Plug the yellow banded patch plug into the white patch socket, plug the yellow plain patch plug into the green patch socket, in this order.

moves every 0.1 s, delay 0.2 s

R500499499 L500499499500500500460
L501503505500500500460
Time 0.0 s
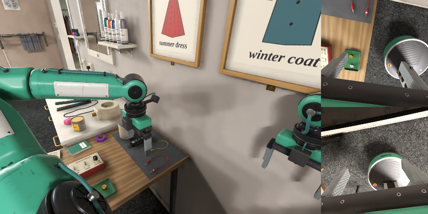C527 R585594325500600500561501421110e615531236 L479597362500600499561500421110e390531337

L502510514500501501460
L504518527499502502460
L505525538498503503473
L506530545498503503500
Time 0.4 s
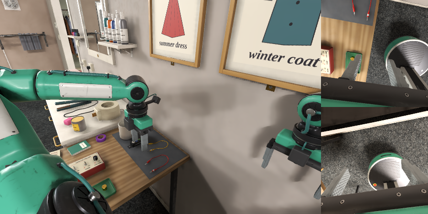C527 R585593325500600500561500421110e615531237 L480600367499600499561500420045e391533339

L507532547499503503500
L507532549499504504500
L506532549499504504500
R500499498 L506533549499503503500
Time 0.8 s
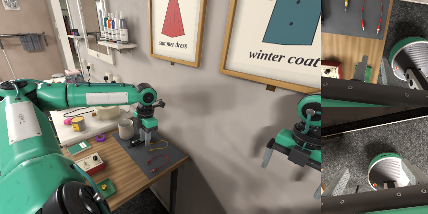C527 R585594325500600500561500421110e615531236 L483613387494600495557499418028e399547352

L507533549499503503500
L507534548499504504500
L507537547499504504500e543551514
L504540536500503503500
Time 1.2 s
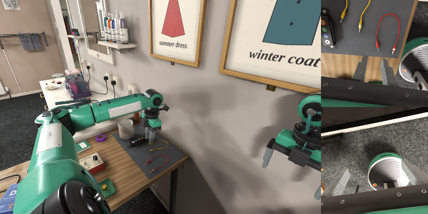C527 R585593325500600500561500421110e615530236 L486628409489599492552499415028e411575362

L500543520500502502500
L497539507
L497528501
L498516499
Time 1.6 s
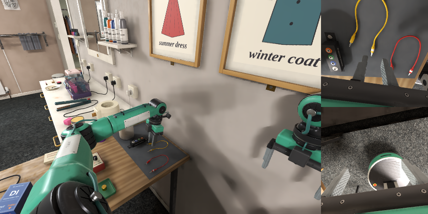C527 R585594324500600500561500421110e615530236 L487647422485598490549499413028e424592366

hold
hold
hold
hold
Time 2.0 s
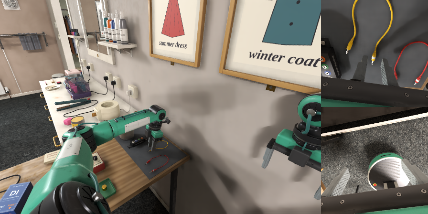C527 R585594325500600500561500421110e615530236 L486654423485598491549500413028e425594365

hold
L499497498
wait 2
L500498498
hold
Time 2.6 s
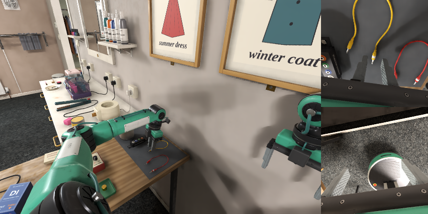C527 R585594325500600500561500421110e615530236 L486653423485599491549500413028e424594365

L500499499
L500501500501502500500
L500502500501504500500
L500503500500503500500
L500504499
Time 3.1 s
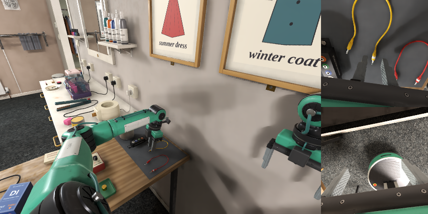C527 R585594325500600500561500421110e615530236 L486654423485599492547500412028e424594365

L500505499
L499504499
L500503499
L500503499
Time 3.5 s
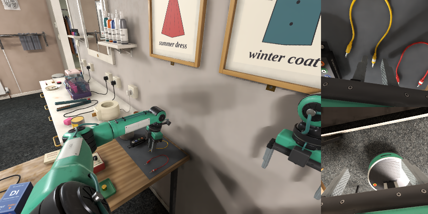C527 R585594325500600500561500421110e615530236 L486656423485599492546500411028e425595365

L500503498
L499503498
L500503499
L500498499
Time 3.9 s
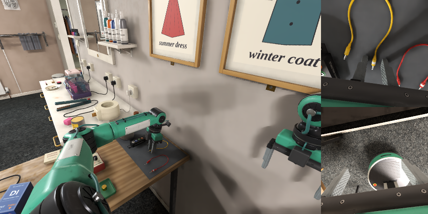C527 R585594325500600500561500421110e615530236 L486658423485599492546500411028e425596365

hold
hold
hold
hold
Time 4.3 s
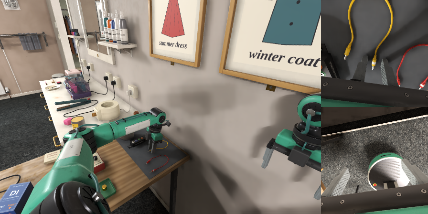C527 R585594325500600500561500421110e615531236 L486658423485599492546500411028e425596365

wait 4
L499498498500500500472
hold
hold
L500499499
hold
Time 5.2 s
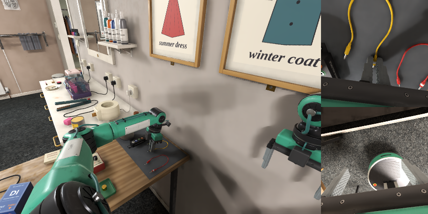C527 R585594325500600500561500421110e615530236 L486657423485599492546500411007e425596365

hold
L497498496
L492496491
L484495485500499500500
L477496479500498500500
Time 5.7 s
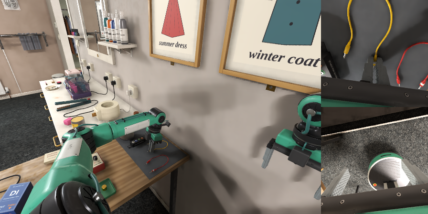C527 R585594325500600500561500421110e615530236 L485657422485598492545500411007e424595365

L474498476500497500500
L474498475
L478499478500498500500
L485501485
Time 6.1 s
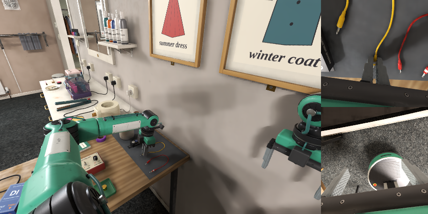C527 R585594325500600500561500421110e615530236 L476657413485599492548500412006e413585362

L491502492
L496500496
hold
hold
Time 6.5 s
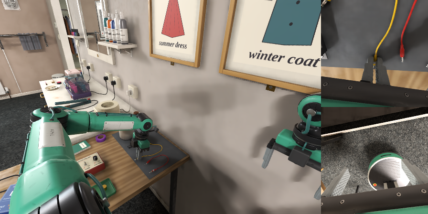C527 R585594325500600500561500421110e615531236 L470657408485598492550500413006e407572360

hold
hold
L499500499500500500522
hold
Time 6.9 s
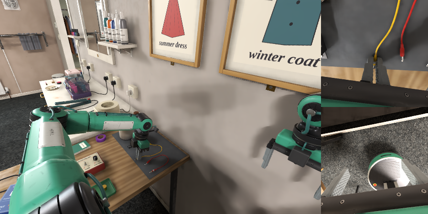C527 R585594325500600500561500421110e615531236 L470657408485598492550500413006e407572360

hold
hold
L500498499499500501500
L499496499498500504500
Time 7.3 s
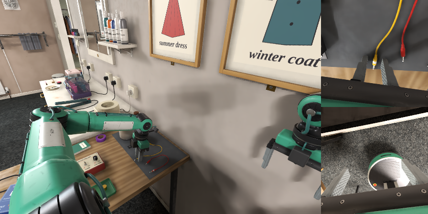C527 R585594325500600500561500421110e615531236 L470658408485598491550500413028e407572360

L499496499496500508500
L499496499494500512500
L499496499492499515500
L499495498490499517500
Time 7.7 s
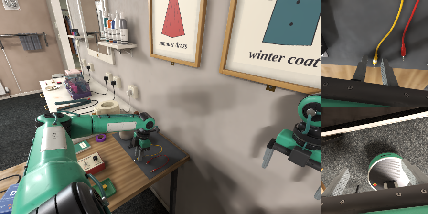C527 R585594325500600500561500421110e615531236 L469657408477596487549500413028e409577361

L500495497490500517500e534529510
L501496497491501515500e531511512
L500496498493500513500e526493514
L500497499495500510500e521485513
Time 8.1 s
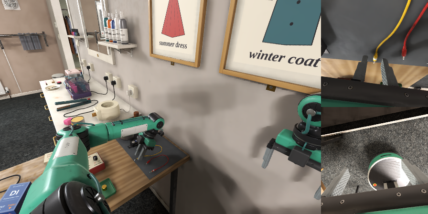C527 R585594325500600500561500421110e615531236 L469655408455585474550499413028e420592364

L499496500497500507500e516486510
L498497499498500504500e510491506
hold
hold
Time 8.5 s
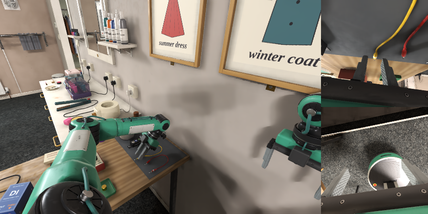C527 R585594325500600500561500421110e615530236 L469654408444576468550500413028e429587369

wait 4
L501499499
hold
hold
hold
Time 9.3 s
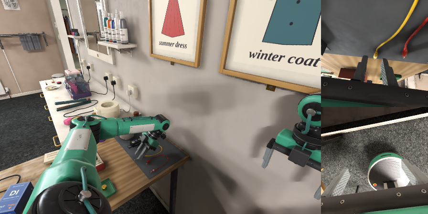C527 R585593325500600500561500421110e615530236 L469654408443576467550500413028e430586370

L500500499
L501502499500498501500
L501503498
L501504498500499500500
L500504499
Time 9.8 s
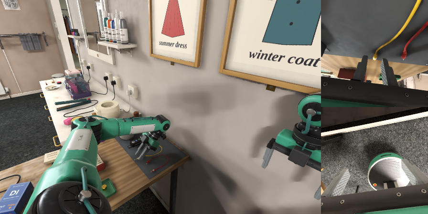C527 R585593325500600500561500421110e615530236 L469655408443575466551500414028e431587370

L500503499
L500499499
hold
hold
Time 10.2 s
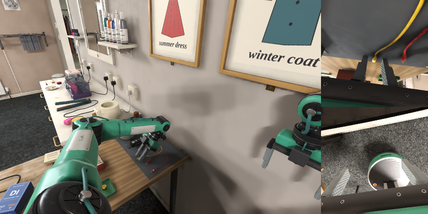C527 R585593325500600500561501421110e615530237 L469656408444575466552500414028e431588370

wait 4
L500498499
hold
hold
hold
L499499499501500500472
hold
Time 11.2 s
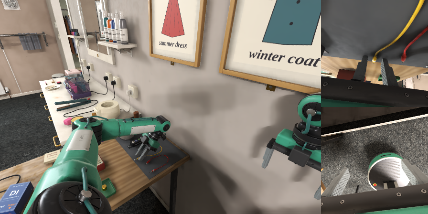C527 R585594325500600500561500421110e615530236 L469656408444575466552500414028e431588370

L500498498500500500500
hold
L500493499500500499500
L499483500501499498500
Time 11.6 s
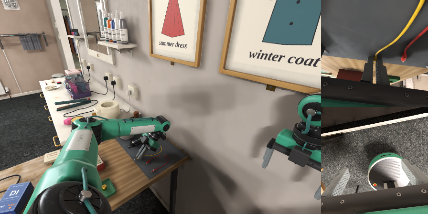C527 R585593325500600500561500421110e615530236 L469656408444575466552500414007e431588370

L498478502506499493500
L496481506512498486500
L495483509515497481500
L495483510517496478500
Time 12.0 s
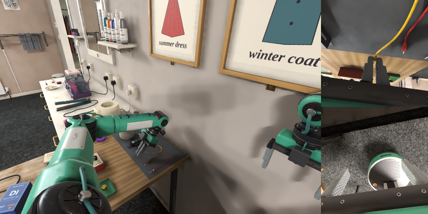C527 R585594324500600500561500421110e615530236 L469650409450582471552502415007e427584369

L495483511518496477500
L495483512518496477500
L495485513518496477500
L494489515518497478500e471466475
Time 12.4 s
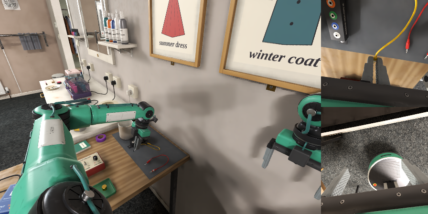C527 R585593325500600500561500421110e615530236 L467643414481598492558505419007e409570362

L493492518518497478500e474474475
L492494520517497477500e479478477
L491495520518497477500
L491496520518496477500
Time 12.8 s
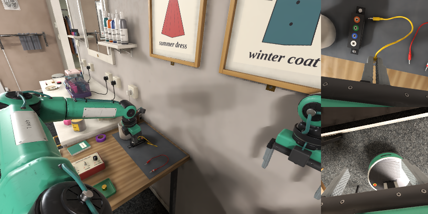C527 R585594325500600500561500421110e615531236 L465639421513597518564505424007e396555351

L492498520517497478500
L491502519517497479500
L491504516515497483500
L493504511510498488500
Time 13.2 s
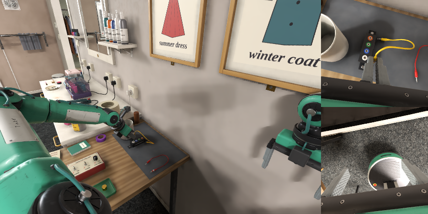C527 R585594325500600500561500421110e615531236 L461639430542580543569502428007e389548343

L497502506506499493500
L499500502503499497500
hold
hold
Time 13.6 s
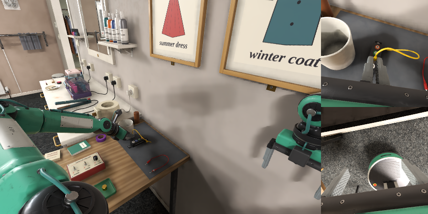C527 R585594325500600500561500421110e616531236 L459640435553566554572500430007e385555339

hold
hold
hold
L501503498
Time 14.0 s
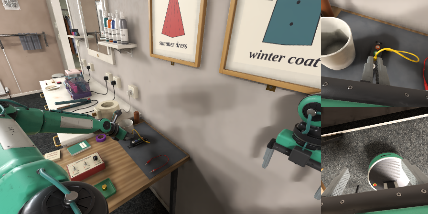C527 R585594325500600500561500421110e615531236 L459640435552566554572500431007e385555339

L501508498
L500509498
L499507499
L499503499
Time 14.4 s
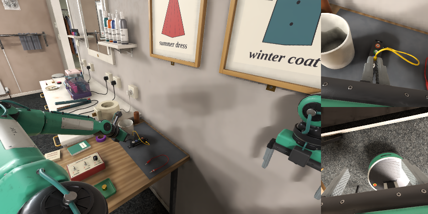C527 R585594325500600500561500421110e615531236 L459643435553566554572500430007e386556340

hold
hold
hold
L500499499
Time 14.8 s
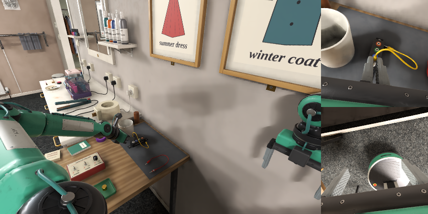C527 R585594325500600500561500421110e615531236 L459645435552566554572500430007e386558340

hold
L500499499
L500500499
L500501499
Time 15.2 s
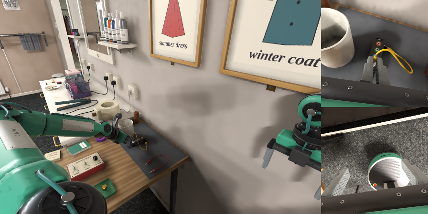C527 R585594325500600500561500421110e615531236 L459645435552566554572500431007e386558340

L500501499
L500501498
L500501498
L500501499
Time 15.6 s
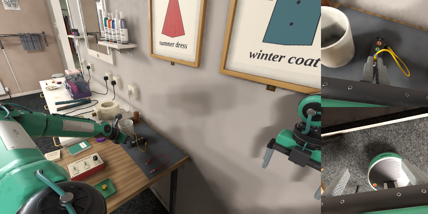C527 R585594325500600500561500421110e615531236 L459646435552566554572500431007e386559340

L500501499
L500501499
hold
hold
